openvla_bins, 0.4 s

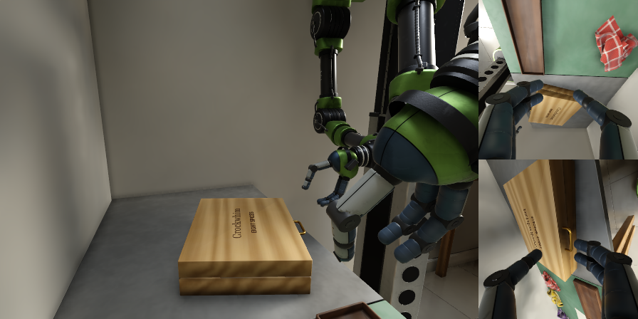R 214 94 707, -69 72 2, 72 68 13, 49, tips 0 -34 146, 12 32 147, -12 32 146. L 133 83 250, -14 85 51, -96 1 -28, 46, tips 0 32 146, 12 -31 147, -12 -31 147. Base. Camera 399, 0 -98 -22

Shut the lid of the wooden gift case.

123 84 140 126 135 114 120 128 126 128 128 131 128 128 131 128 128 128 128 128 128 128 92 128 128 128 128 128 128 128 128 128 128 128 128
